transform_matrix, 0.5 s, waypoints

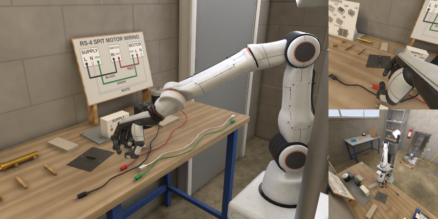R 503 392 887, -1 42 -91, 100 1 0, 10, tips 24 44 155, 25 89 157, 9 62 105, -15 57 94, -31 55 85. Base. Camera -216 930 1407, 64 -68 -36, -73 -68 -1
matrix: -0.004 1.000 -0.006 0.503 0.907 0.007 0.422 0.392 0.422 -0.004 -0.907 0.887; gripper: 0.010; thumb: 0.024 0.044 0.155; index: 0.025 0.089 0.157; middle: 0.009 0.062 0.105; ring: -0.015 0.057 0.094; little: -0.031 0.055 0.085
base: 0.000 0.000 0.000

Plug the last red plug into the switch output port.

matrix: -0.033 0.999 -0.021 0.483 0.907 0.039 0.420 0.406 0.421 -0.005 -0.907 0.855; gripper: 0.007; thumb: 0.024 0.046 0.155; index: 0.025 0.088 0.157; little: -0.030 0.055 0.084
